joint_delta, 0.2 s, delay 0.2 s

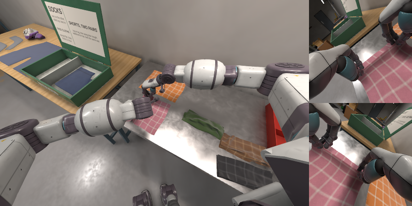R joints 84 51 -89 107 64 -40 9, 660 -106 59, 1 2 -100, 62 79 2, 0, tips 22 53 151, 30 70 154, 5 68 153. L joints 73 29 -87 122 24 -115 119, 531 22 61, 1 1 -100, -81 -59 -2, 0, tips 22 -53 151, 30 -69 154, 6 -67 152. Torso joints 512. Base. Head -14 55. Camera 163 -18 673, 56 -14 -81, -25 -97 0

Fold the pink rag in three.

R510540503544514490498501t503525488i499480492m501493497 L604467407522605497613500t504476489i499519492m501506497 E501500
